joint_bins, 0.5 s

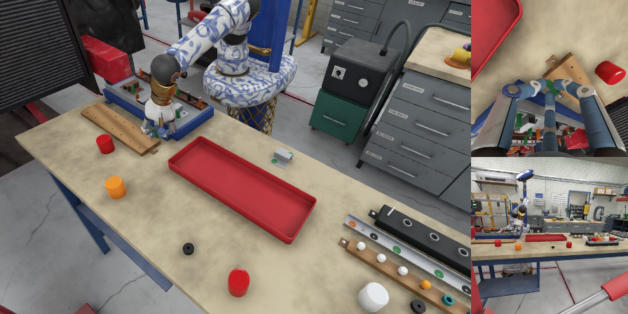R joints -47 53 -51 78 24 65 71, 596 100 30, 5 -29 -96, 31 -90 29, 14, tips 0 -15 147, 12 9 147, -12 8 147. Torso joints 540. Base. Camera 999 683 611, -58 -39 -71, -60 80 5

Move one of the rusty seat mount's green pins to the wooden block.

97 153 101 136 103 115 168 20 128 128 128 128 128 128 128 128 128 128 128 128 128
